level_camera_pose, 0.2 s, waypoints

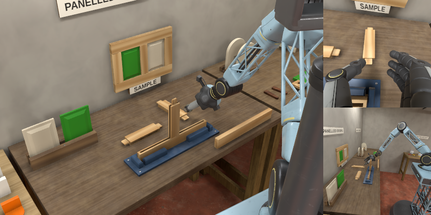R 141 877 1320, -40 71 58, 78 -6 62, 63, tips 0 -44 176, 30 42 178, 0 42 178, -30 42 178. Base. Camera 1814, -1 56 83, 100 1 0
R535719580460571558578494562063t500500500i500500500m500500500r500500500 B500500500

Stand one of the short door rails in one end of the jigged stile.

R529721586466580550578494562063
